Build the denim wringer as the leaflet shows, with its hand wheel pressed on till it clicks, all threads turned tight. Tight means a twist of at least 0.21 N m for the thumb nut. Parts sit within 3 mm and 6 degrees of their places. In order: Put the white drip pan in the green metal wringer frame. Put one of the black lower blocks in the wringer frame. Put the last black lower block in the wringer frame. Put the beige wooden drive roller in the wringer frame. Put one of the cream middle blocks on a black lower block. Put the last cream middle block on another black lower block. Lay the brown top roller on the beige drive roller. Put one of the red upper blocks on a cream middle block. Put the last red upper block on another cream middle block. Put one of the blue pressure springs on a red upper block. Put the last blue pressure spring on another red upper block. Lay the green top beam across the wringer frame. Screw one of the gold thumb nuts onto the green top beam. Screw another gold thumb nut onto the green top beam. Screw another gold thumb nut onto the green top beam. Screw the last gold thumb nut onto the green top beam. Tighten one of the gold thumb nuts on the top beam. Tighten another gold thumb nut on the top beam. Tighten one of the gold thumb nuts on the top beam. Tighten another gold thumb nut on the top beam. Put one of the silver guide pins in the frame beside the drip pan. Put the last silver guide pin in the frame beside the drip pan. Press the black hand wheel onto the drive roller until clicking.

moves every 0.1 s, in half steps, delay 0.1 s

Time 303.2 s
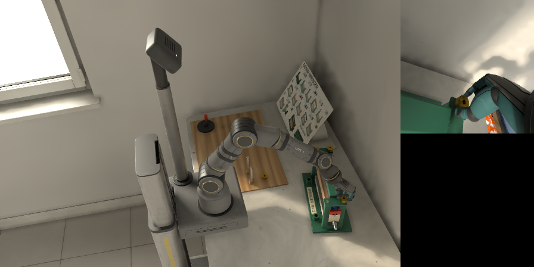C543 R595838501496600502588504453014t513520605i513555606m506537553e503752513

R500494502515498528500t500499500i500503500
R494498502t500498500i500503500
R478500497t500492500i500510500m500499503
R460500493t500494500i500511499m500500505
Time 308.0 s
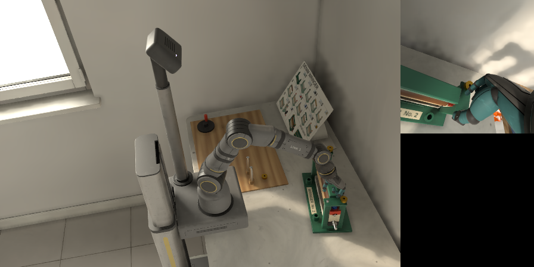C543 R583835507479597511586524455026t513512605i513564605m506537562e498750511

hold
hold
R528498509
R550500515
R560510507500498500500
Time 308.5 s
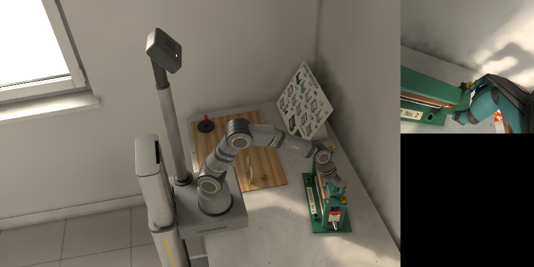C543 R583835507479597511586524455027t513512605i513566605m506537562e499750511

R550520489
R527520471
R505512458
R483504454
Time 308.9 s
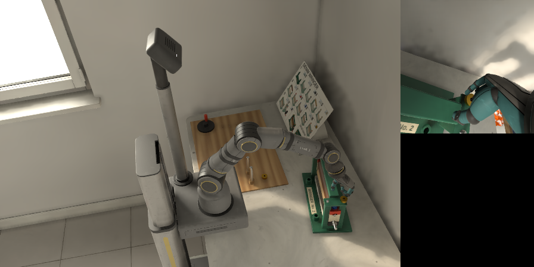C543 R592837507479597511586524456027t513512605i513566605m506537562e506754510

R473500453
R491502460
R519500474i499495500
R542500509
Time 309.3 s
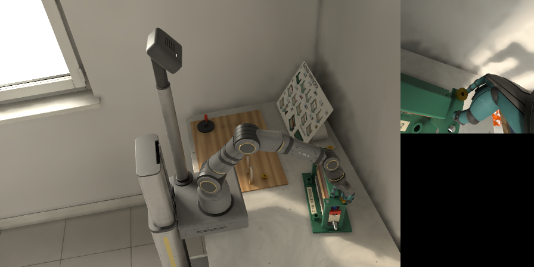C543 R590837500479597511586524456028t513512605i513569605m506537562e504753508

R543500537i500499500
R517500550
R489498542i500501500
R474498511500500500500
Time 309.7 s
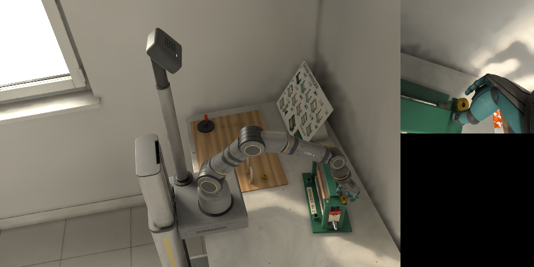C543 R596837503479597511586524456027t513512605i513566605m506537562e509757508

R472498481
R471500463
R471500457
R491500462i499497500
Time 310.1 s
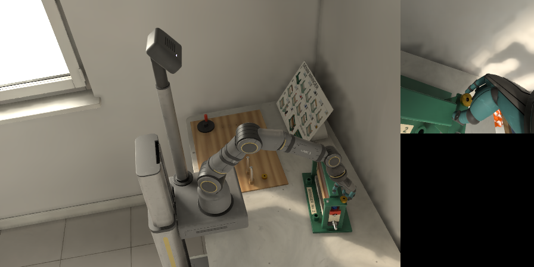C543 R592837504479597511587524456028t513512605i513569606m506537562e506754509

R519500474i500495500
R542500507i500496500
R543500537i500499500
R519500550
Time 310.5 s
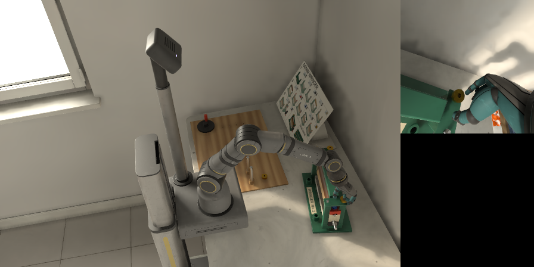C543 R593837499479597511586524456027t513512605i513566606m506537562e507755507

R489500544i500501500
R476500511
R472498483
R471500463
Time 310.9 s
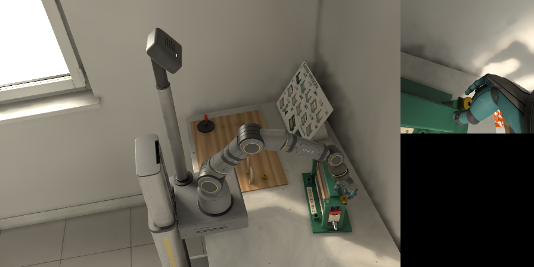C543 R594837506478597511586524456027t513512605i513566606m506537562e507755510

R471500459
R491500460i499497500
R521500474i499494500e516514480
R542500507
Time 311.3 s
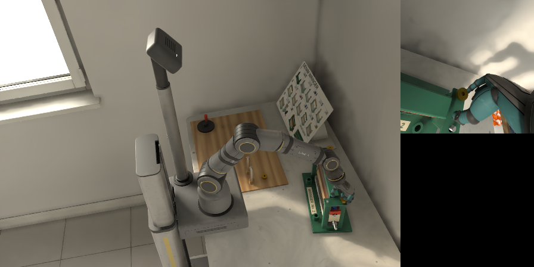C543 R590837500479597511586524456029t513512605i513570606m506537562e504753508

R543500537i500499500
R517500550
R489498542
R474498511
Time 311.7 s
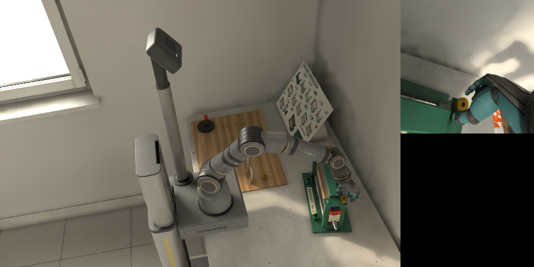C543 R596837503478597511586524456027t513512605i512566606m506537562e509757508

R472498483
R471500463
R471500457
R491502460
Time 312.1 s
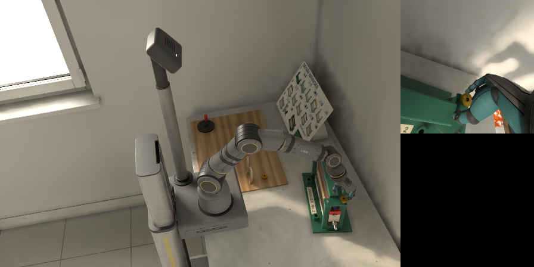C543 R592837504479597511587524456028t513512605i513569606m506537562e506754508

R521500474
R542500507i500496499
R543500537i500499500
R517500550
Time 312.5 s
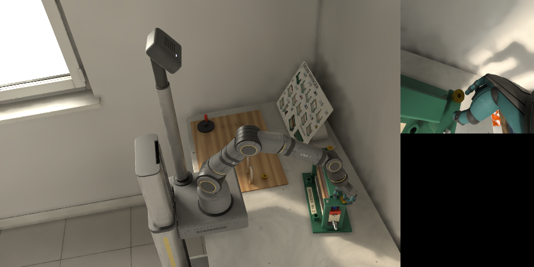C543 R593837499479597511586524456027t513512605i512566605m506537562e507755507

R489500544i500501500
R476498511
R472498483
R471500463
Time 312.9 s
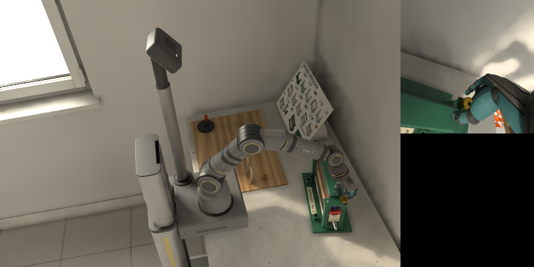C543 R594837506479597511586524456027t513512605i512566605m506537562e507755509

R471500457
R491502462
R521500474i500494500
R542500507i500496500
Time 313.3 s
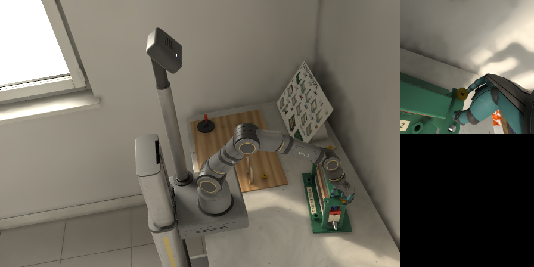C543 R590837500479597511586524456028t513512605i513569605m506537562e504753508

R547500535i500499500
R531500541
R517498528i500501500
hold
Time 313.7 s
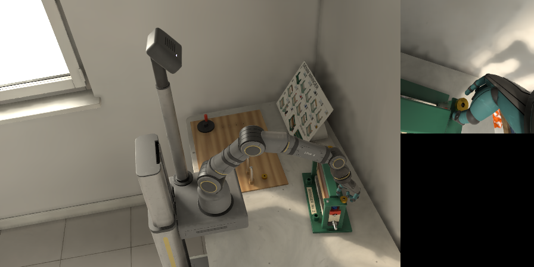C543 R596837502478597511586524456027t513512605i513566605m506537562e509757508

hold
hold
R484500508
R472502513500502500500
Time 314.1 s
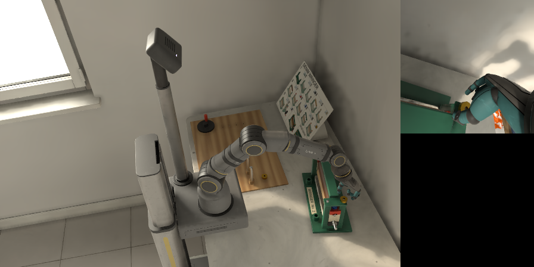C543 R597837504479597511586524456027t513512605i513567605m506537562e510757509

R466500501
R470500481
R471500463
R471500457
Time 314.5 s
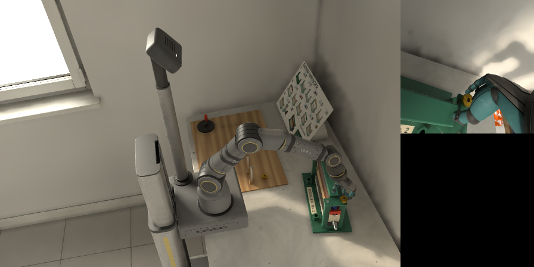C543 R592837504479597511586524455028t513512605i513568605m506537562e507755509

R491500460i499497500
R519500474i499494500
R542500507i500496500
R543502537i500499500
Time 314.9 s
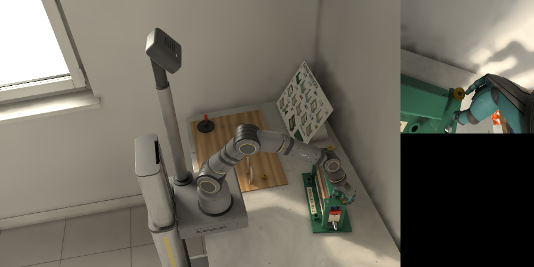C543 R592837499479597511586524455027t513512605i512566605m506537562e505754508

R519500550
R489500544i500501500
R476498511
R472498483
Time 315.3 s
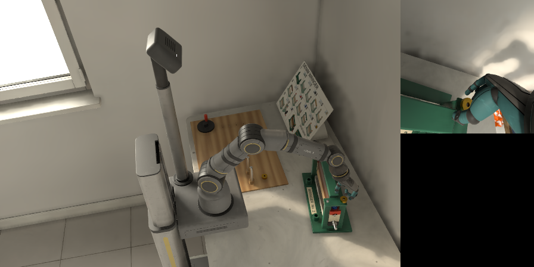C543 R594838506479597511586524455027t513512605i512566605m506537562e508756509

R471500463
R471500457
R491500460
R519500474i500494500
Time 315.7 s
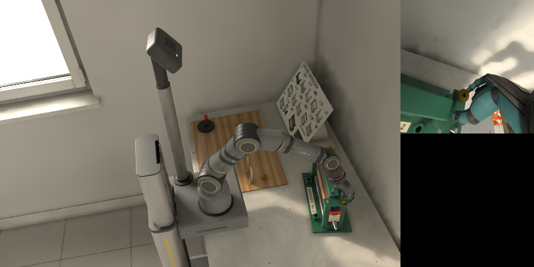C543 R590837501479597511586524455029t513512605i513571605m506537562e505754509

R542500507
R543500539i500499500
R519500550
R489498542i500501500
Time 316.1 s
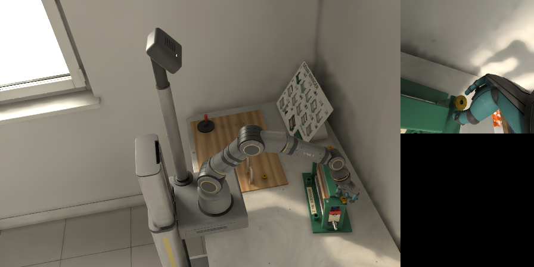C543 R595837501478597511586524455027t513512605i513566605m506537562e508756508

R476498511
R472498483
R471500463
R471500457
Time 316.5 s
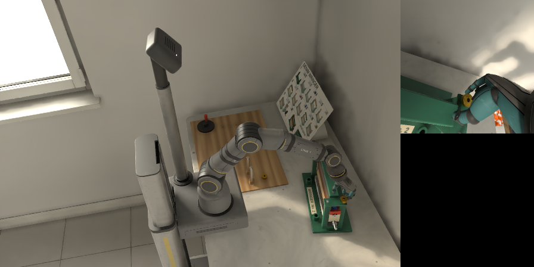C543 R592837504479597511586524455028t513512605i514568605m506537562e507755510

R491502458i498497500
R519502470i498493500e516516480
R542500507
R543500539i500499500
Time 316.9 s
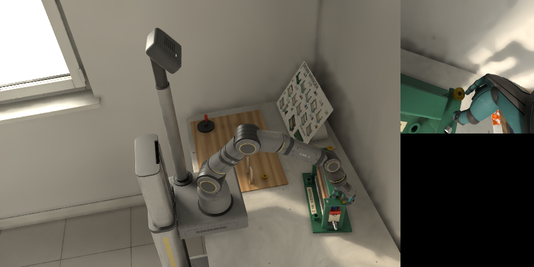C543 R592837499479597511586524455027t513512605i512566605m506537562e505754508

R517498550
R489498544
R474500511
R472500481
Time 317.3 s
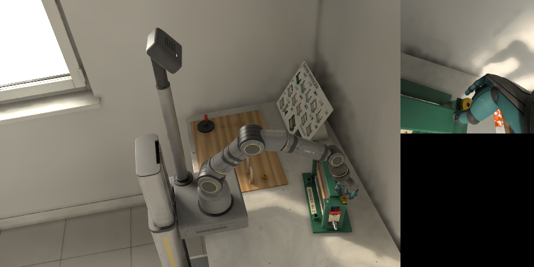C543 R595837505479597511586524455027t513512605i512566605m506537562e508756509

R471500461
R469500455500500500500
R485494464494500490500
R507488478487500478500i500494500
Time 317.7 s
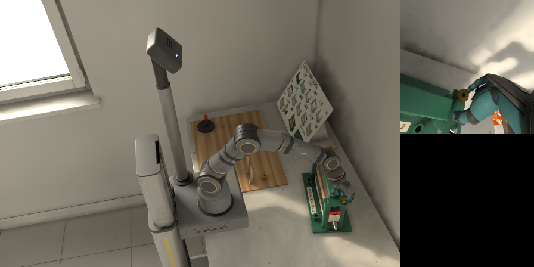C543 R590837501479597511586524455029t513512605i512570606m506537562e505754508

R524490501483500468500
R526498519483494464500i500499500
R517504522489466472500i500501500
R508504516496434484500
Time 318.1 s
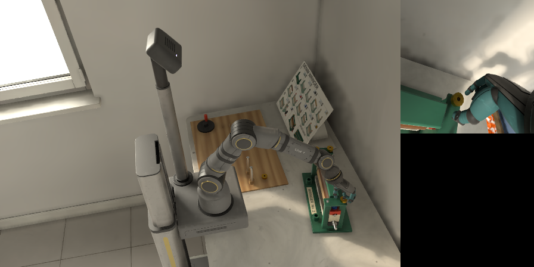C543 R593836500495600502589505455026t513512605i513566606m506537562e502752511

R502504504498408494500
R502502498500396498500
R502498498500390498500
R504492498502382498500e496580334
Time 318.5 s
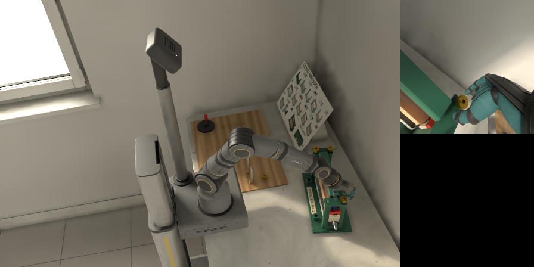C543 R594838502498600499600502501027t513512605i513567606m506537562e500752502

R504488498504376498500
R504488494504370498500
R502490494504370498500
R500494494504370498500
